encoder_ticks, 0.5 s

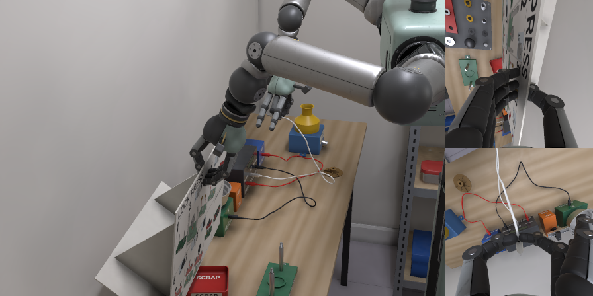R joints 120 42 -123 132 -64 4 112, 417 -180 269, 7 4 -100, 43 90 7, 1, tips 0 -11 129, 23 95 135, 0 7 131, -23 94 136. L joints 138 73 -125 111 -74 4 -61, 550 420 399, 41 -5 -91, 90 -11 42, 0, tips 0 9 144, 23 -7 146, 0 -7 146, -23 -7 146. Torso joints 848. Base. Camera 335 1607 1056, 13 -89 -44, -99 -13 -4
3411,2524,647,3550,1325,2097,3319,1,0,-11,129,23,95,135,0,7,131,-23,94,136,3616,2881,627,3307,1202,2093,1359,0,0,9,144,23,-7,146,0,-7,146,-23,-7,146,848,0,0,2048

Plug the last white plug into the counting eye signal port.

3220,2426,608,3498,1453,1882,3176,0,0,-7,127,23,95,134,0,2,128,-23,94,136,3617,2885,627,3311,1204,2090,1359,0,0,-15,129,23,5,140,0,5,140,-23,5,140,849,0,0,2048
